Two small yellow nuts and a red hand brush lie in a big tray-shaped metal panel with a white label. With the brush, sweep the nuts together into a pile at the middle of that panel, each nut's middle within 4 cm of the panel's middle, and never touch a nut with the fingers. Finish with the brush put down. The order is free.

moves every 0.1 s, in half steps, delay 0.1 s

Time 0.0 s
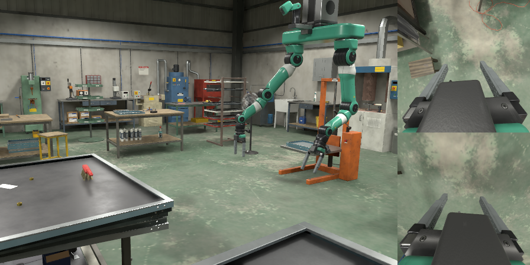C510 R571637812500600500450500587080e614532821 L658636714458588476450500587080e727547754

hold
R487496501499502504500 L498496499
R464492502498504513500 L497488498499500502500
R441484515499510523500 L493478495497500505500
R425478538497518532500 L489470495495500507500
R423476566499528536500 L487464494497500508500
R429476589501536534500 L486460493497500508500
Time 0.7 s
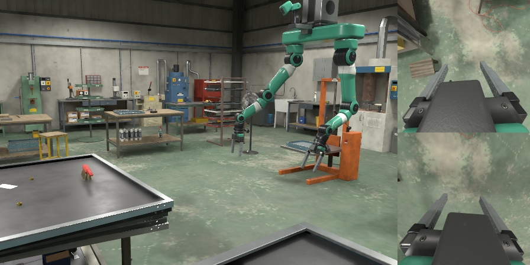C510 R564635814490600499454496589080e616534823 L657633713457587475450500587080e728547754

R443476607503542531500 L487458491496500509500
R457478619504544529500 L486456493494500508500
R473480627505546525500 L487456494494500508500
R485480631506548523500 L487456494494500508500
R496480633504548522500 L488456492494500508500
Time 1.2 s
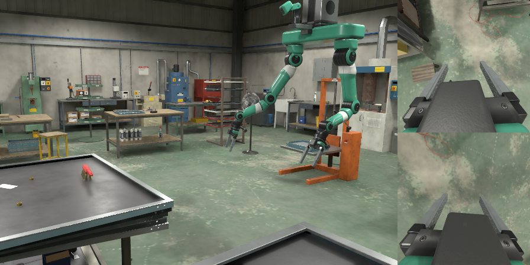C510 R553630835470595506482488598080e623540831 L654625712452583473450500587080e731546756

R507480634505548521500 L490456493494500508500
R519482635506548519500 L490456493495500507500
R526480635506550519500 L489456495497500508500
R536480634508550517500 L492456494497500508500
R546480634508550517500 L493456495496500509500
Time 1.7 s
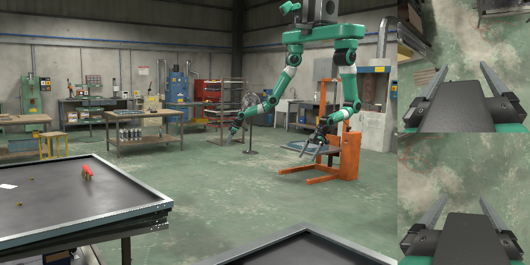C510 R554626861461590520516485598080e631543837 L652616711448580470450500587080e734545757

R554480630508550517500 L493456495494500508500
R564480626508550517500 L493456495494500508500
R571480622506550516500 L492456497495500507500
R578480619507550515500 L495456497495500507500
R586480615507550515500 L492456497495500507500
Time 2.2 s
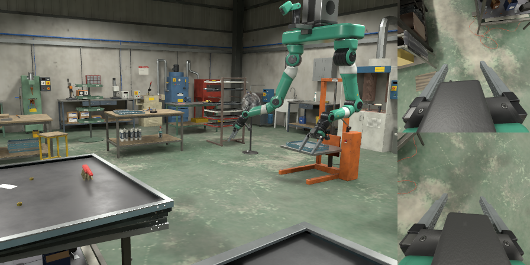C510 R564622887461584537550486586080e639546841 L651607710444576468450500587080e736544759

R592480610509550516500 L493454495495500507500
R600478605509550516500 L495456497497500508500
R606478600510550514500 L497456498497500508500
R611476593510550514500 L498456499496500509500
R617478588510550514500 L497454498494500508500
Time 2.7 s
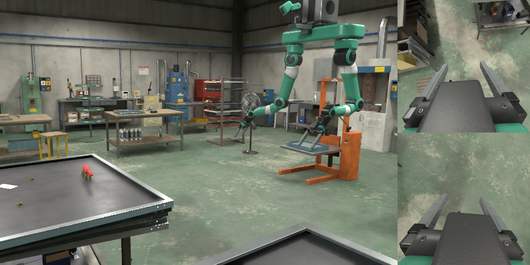C510 R582618909467578553577489563080e647548841 L650599709440573466450500587080e738543760

R623476580510550514500 L498454499495500507500
R627476573510550514500 L498454499495500507500
R630476565511550512500 L498456499495500507500
R633476557513550514500 L498456499495500507500
R622478545512544511500 L498460499497500508500
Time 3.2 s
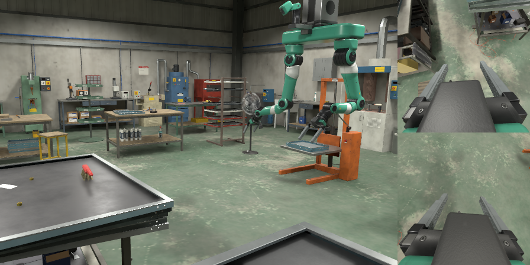C510 R606613925480572566594495533080e654549839 L649590709437569464450500587080e741541762

R601480533510536510500 L500466500
R568486520505524506500 L500478500
R538492512503514502500 L500488500499500502500
hold
hold
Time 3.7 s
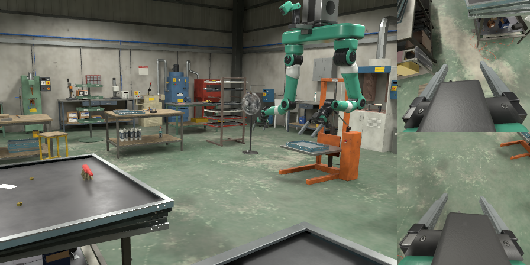C510 R625610932492567574599500511080e658549836 L649583709435566463450500587080e742540763

hold
hold
B501500500
B504499501
B509499502
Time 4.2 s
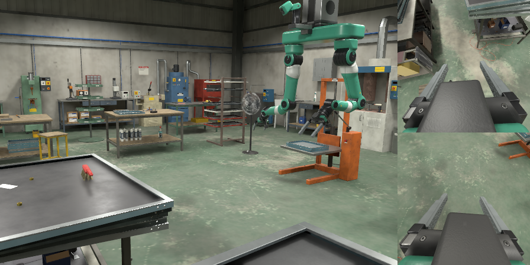C510 R625610932493567574600500510080e658549836 L649583709434566463450500587080e742540763

B514498504
B519498505
B523497506
B528497507
B532496508
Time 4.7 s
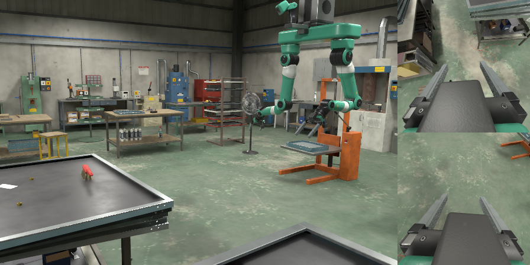C510 R615610928492567574599500511080e651549833 L642583705435566462449500586080e736540761

B536496510
B540495511
B545495512
B549494512
B552494513
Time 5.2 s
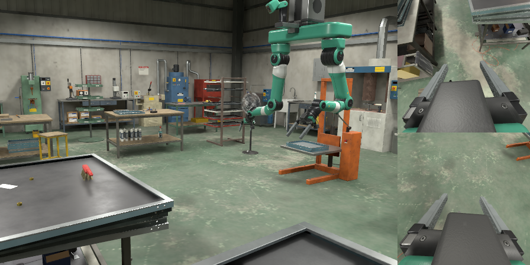C510 R592610917489567573599500515080e632549824 L627583695436566459446500584080e719540755

B555493514
B559493515
B563493516
B566493517
B568492518
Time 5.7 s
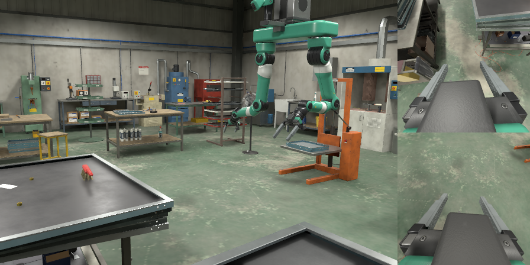C510 R559610900485567573598500520080e604549810 L605583681439566456442500581080e695540745

B570492519
B573492519
B575492519
B577491520
B578491520
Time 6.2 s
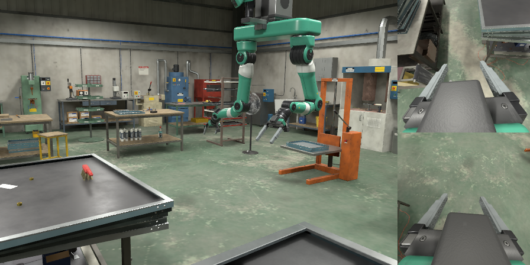C510 R518610876481567572596500526080e570549789 L579583661442566452437500577080e665540731

B579491521
B580491521
B581491521
B582491521
B582491521
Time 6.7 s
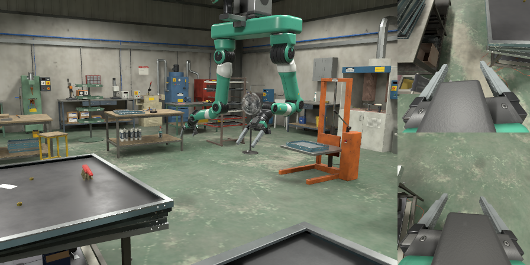C510 R475610847476567570594500533080e534549765 L552583637445566448431500572080e633540713

B582491521
B581491521
B580492521
L500500500 B579492521
B579491520
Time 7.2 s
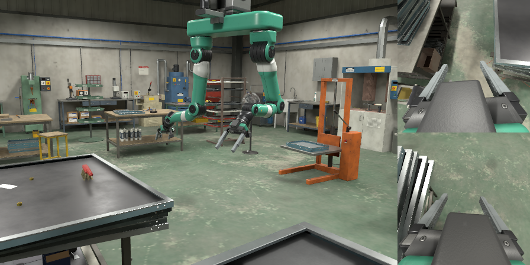C510 R434610815470567568592500540080e498549736 L526583610449566444426500567080e601540692

B577491520
B575491519
B573492519
B571492518
B569493518
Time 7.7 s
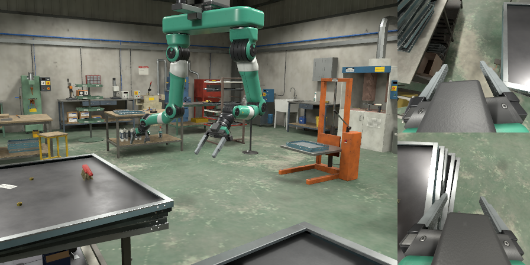C510 R398610782466567566589500546080e467549708 L504583584453566441422500562080e572540671

B565493517
B562493516
B559493515
B557493515
B553494514
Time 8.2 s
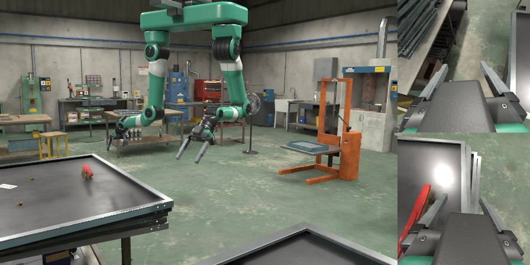C510 R370610752462567564586500551080e443549681 L487583560457566438418500557080e550540651

B549494513
B545495511
B541495510
B536496509
B532496509
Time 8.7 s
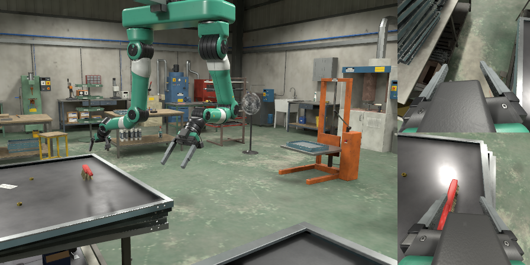C510 R350610729460567562584500555080e425549661 L475583543459566436416500554080e533540635

B528496508
B524497506
B519498505
B514498504
B509499503
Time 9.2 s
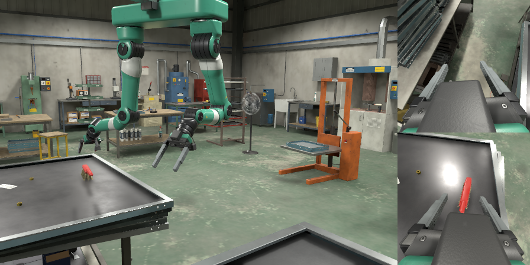C510 R340610717458567561582500557080e416549649 L469583533461566436415500552080e525540626

B505499501
hold
hold
hold
hold
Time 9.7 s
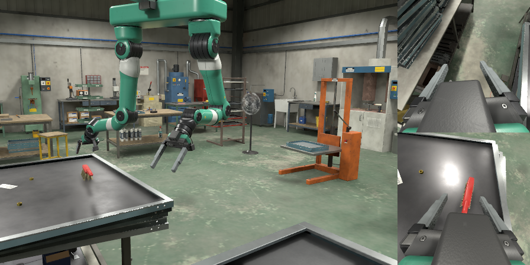C510 R339610715458567561582500557080e414549647 L468583532461566435414500552080e523540624

hold
R500506500e500506500 L500506500e500506500
R500520500e500520500 L500520500e500520500
R500540500e500538500 L500540500e500538500
R500558500e499550502 L500558500e500552500
R500566500e496556502 L500566500e500558500
R500566500e497558501 L500566500e500558500
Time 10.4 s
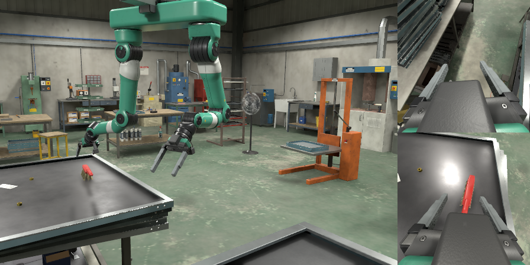C510 R339615715458567561582500557080e414554647 L468588532461566435414500552080e523545624

R500560500e499558502 L500562500e500558500
R500556500e500558500 L500556500e500558500
R500546500e504558498 L500546500e500558500
R500530500e504542498 Le500542500
L500514500
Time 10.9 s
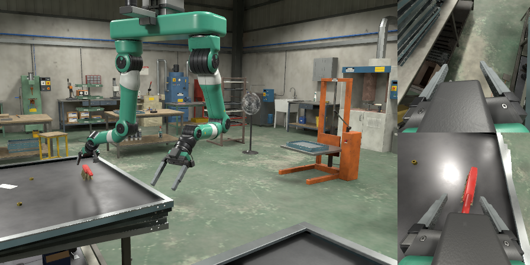C510 R339627715458567561582500557080e414565647 L468601532461566435414500552080e523556624

hold
L500502500
hold
hold
R506510499498506499478
R511522498497512498500
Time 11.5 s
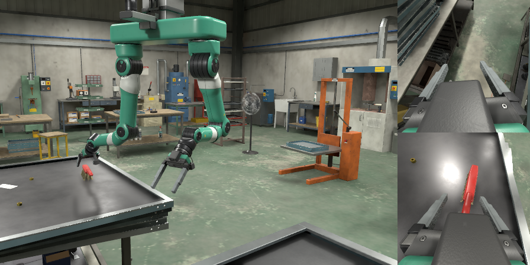C510 R339629715458567561582500557080e414568647 L468602532461566435414500552080e523559624

R519540496495518497500
R523552494492522497500
R521558495494520498500
R515556496494514498500
R509550497
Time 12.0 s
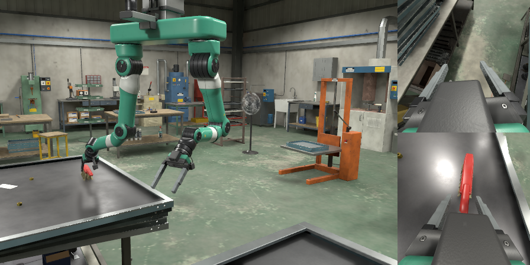C510 R342637714467570563589500547058e411568648 L468602532461566435414500552080e523559624

R504540498498504499500
R503526499
hold
hold
R500500500500500500460
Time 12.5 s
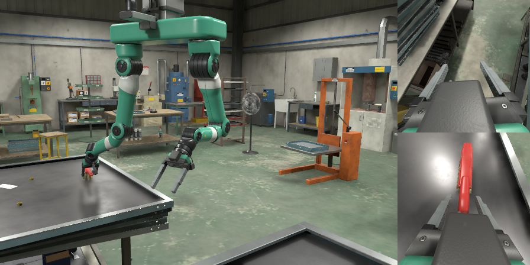C510 R343644714469571563590500544058e408567650 L468602532461566435414500552080e523559624

R500500500500500500460
R500500500500500500460
R500500500500500500462
hold
hold
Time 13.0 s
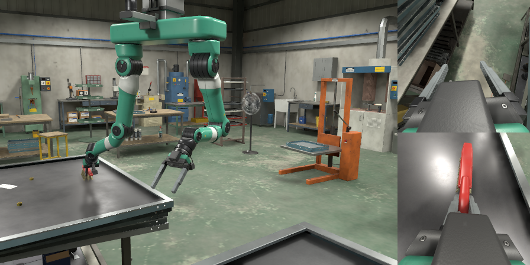C510 R343644714469571563590500544022e408567650 L468602532461566435414500552080e523559624

hold
R500492500
R500480500500498500500
R498462499500492500500
R497448501502488501500
R497448501502484501500
R498456499502486501500
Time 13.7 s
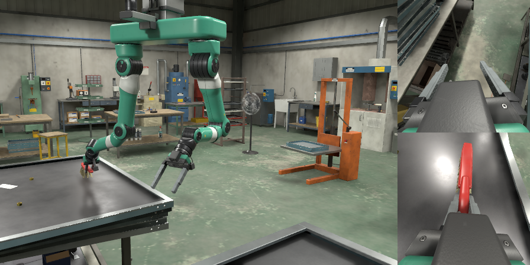C510 R343638714466572561588500548022e411568649 L468602532461566435414500552080e523559624

R498470499
hold
hold
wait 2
R495498489503496502500
R490498472503492502500
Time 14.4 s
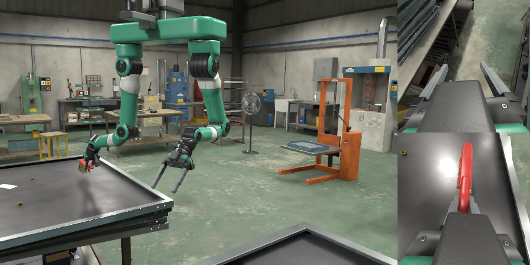C510 R343634714463571560585500552022e414568647 L468602532461566435414500552080e523559624

R483498440503484502500
R474498411502476501500
R466498384502468501500
R461500366502464501500
R461500356502462501500
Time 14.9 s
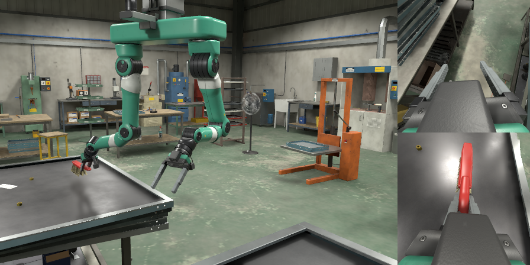C510 R339634702456571556579500562022e418569644 L468602532461566435414500552080e523559624

R458498352502462501500
R458498352500460500500
R458498352500460500500
R460498351499460502500
R461500349499460502500
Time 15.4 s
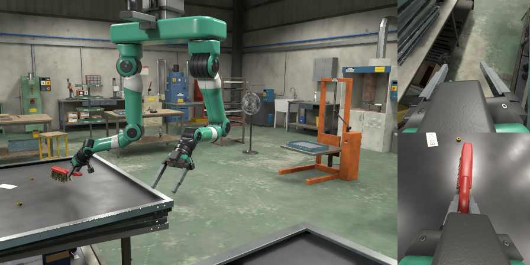C510 R331633673444570543560499580022e423568644 L468602532461566435414500552080e523559624

R459498348501460503500
R459498348502460501500
R459498348501462503500
R459498348499462502500
R461498349499462502500
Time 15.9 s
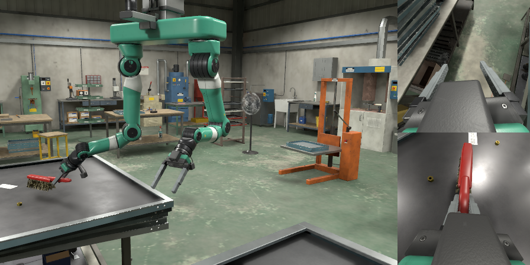C510 R324633643434570527537499593022e419569644 L468602532461566435414500552080e523559624

R462498350500460500500
R462498357500462500500
R467498368499466502500
R472498396499474502500
R482498427499480502500
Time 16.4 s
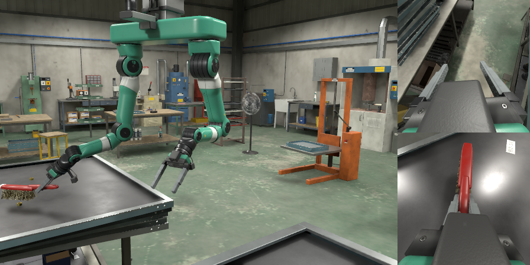C510 R317634615430570509512499599022e409568638 L468602532461566435414500552080e523559624

R490498459
hold
hold
hold
R500498500501500503500
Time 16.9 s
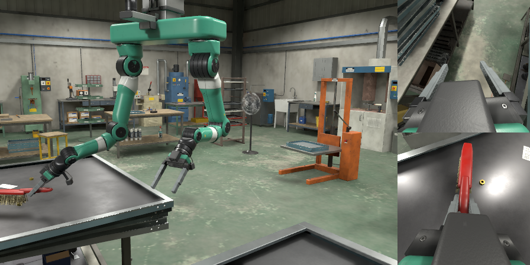C510 R314634605429570503503500600022e405567635 L468602532461566435414500552080e523559624

hold
hold
hold
R498510503
R498522506
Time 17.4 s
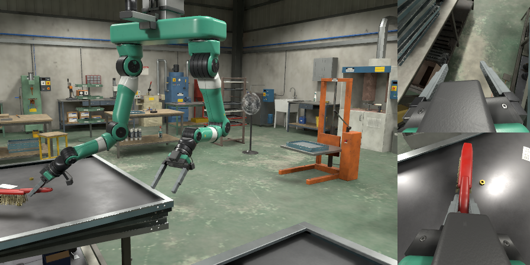C510 R314634605429570503503499600022e405567635 L468602532461566435414500552080e523559624

R499542512499502502500
R501552520
R503548534498504499500
R504532551498506499500
R505516567500508500500
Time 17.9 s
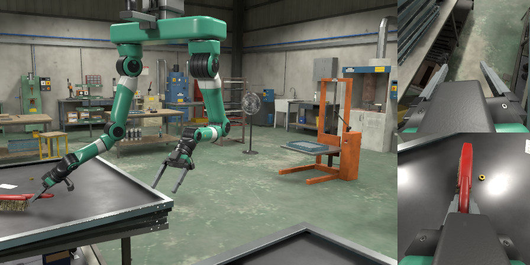C510 R314642609429570503505500600022e403566634 L468602532461566435414500552080e523559624

R507506582500510500500
R506500587501510503500
R508498591501510503500
R508498591502510501500
R508496591502510501500
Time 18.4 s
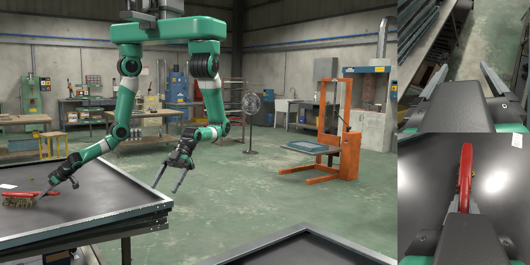C510 R316643624429570507511501599022e407567639 L468602532461566436414500552080e523559624

R509496589502512501500
R512498588501512503500
R514498590501512503500
R515498591501510503500
R516498589502510501500
